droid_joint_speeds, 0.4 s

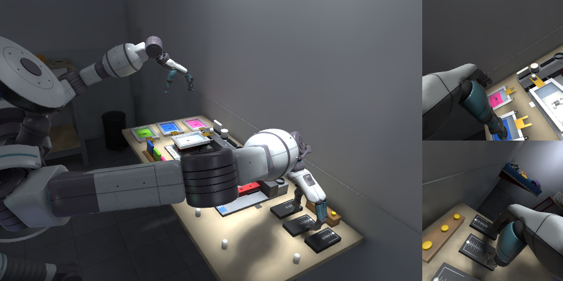R joints 143 38 -124 71 80 -93 120, 888 -444 930, -1 0 -100, -1 -100 0, 68, tips 21 14 153, 30 102 155, 6 102 154. L joints 126 63 -68 91 74 -81 27, 823 433 1123, 1 0 -100, -100 0 -1, 119, tips 22 14 152, 30 -130 154, 6 -130 154. Torso joints 335. Base. Camera 189 -933 1616, 47 75 -46, 86 -51 4

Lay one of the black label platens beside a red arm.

[-0.13, 0.02, 0.02, -0.28, -0.07, 0.14, -0.22, 0.43, 0.000, 0.000, 0.000, 0.000, 0.000, 0.000, 0.000, 0.000, 0.000, -0.02, 0.01, -0.01, 0.00, 0.00, 0.01, 0.00, 0.00, 0.000, 0.000, 0.000, 0.000, 0.000, 0.000, 0.000, 0.000, 0.000, 0.008, 0.000, 0.000, 0.000]
